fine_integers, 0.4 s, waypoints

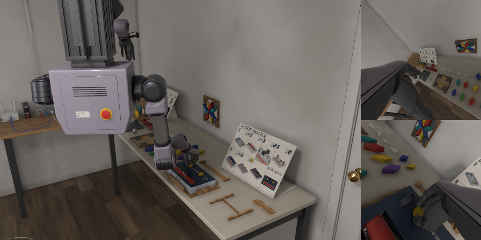R 478 -368 67, 2 1 -100, 76 -65 1, 20, tips 14 29 124, 22 64 125, 5 63 125, -12 43 56, -28 40 51. L 643 -31 668, 0 0 -100, -100 0 0, 96, tips 15 12 123, 26 -105 124, 5 -106 125, -16 -106 122, -40 -102 103. Base. Camera -1198 -352 967, 94 2 -35, 1 -100 -2
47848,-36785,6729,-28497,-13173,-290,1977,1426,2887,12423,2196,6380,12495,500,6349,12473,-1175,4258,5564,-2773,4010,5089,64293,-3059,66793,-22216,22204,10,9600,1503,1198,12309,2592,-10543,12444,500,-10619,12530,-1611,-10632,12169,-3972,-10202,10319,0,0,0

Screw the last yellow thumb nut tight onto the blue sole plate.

48080,-36991,6716,-31497,795,-38,501,1727,4783,11826,2095,5569,12193,500,5495,12121,-1159,4223,5588,-2733,3943,5136,64314,-3064,66795,-22215,22203,2,9600,1500,1194,12310,2591,-10540,12445,500,-10616,12531,-1611,-10632,12169,-3972,-10200,10319,-3,6,1
